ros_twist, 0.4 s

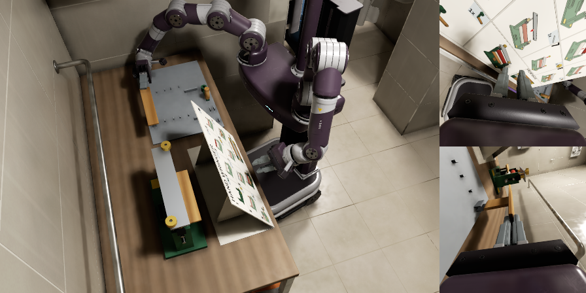R 524 -289 119, 42 91 -2, 1 2 100, 7. L 344 272 109, 53 -53 -66, 12 -72 68, 22. Base. Camera 804 828 1170, -29 -53 -80, -85 52 -3

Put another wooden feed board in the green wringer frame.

right_twist: {linear: {x: 0.034, y: 0.034, z: 0.046}, angular: {x: -0.03, y: 0.01, z: 0.00}}
right_gripper: {position: 0.000}
left_twist: {linear: {x: 0.000, y: 0.000, z: 0.000}, angular: {x: 0.00, y: 0.00, z: 0.00}}
left_gripper: {position: 0.022}
cmd_vel: {linear: {x: 0.000, y: 0.000}, angular: {z: 0.000}}
